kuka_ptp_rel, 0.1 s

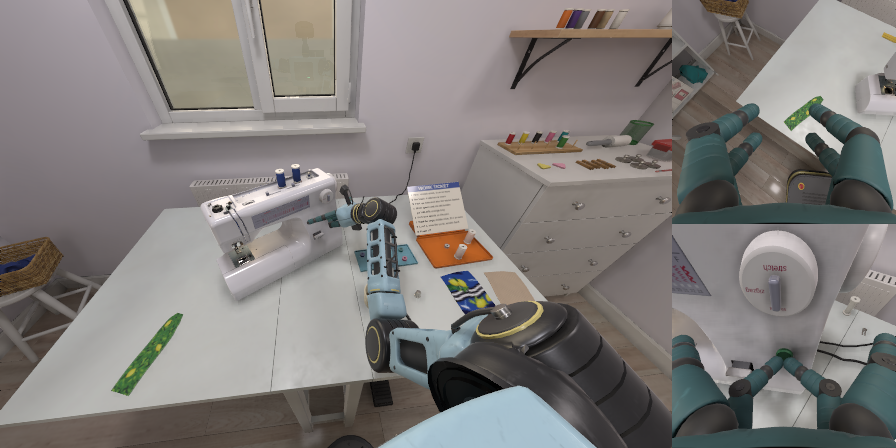R joints 25 -2 33 95 25 -71 46, 627 -376 905, 85 14 -51, 16 -99 0, 112, tips 19 -92 115, 19 92 115, -19 7 129, -19 -9 132. L joints 115 81 -95 133 -107 80 -32, 471 291 1081, 64 5 -77, 9 -100 0, 51, tips 19 34 131, 19 -33 131, -19 -33 131, -19 33 131. Torso joints 664. Base. Head -34 40. Camera 118 -47 1374, 63 -43 -64, -57 -82 0

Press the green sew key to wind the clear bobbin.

R: SET_middle({middle_x 0.0, middle_y -1.9, middle_z -0.6})
L: GRIP(50.7)
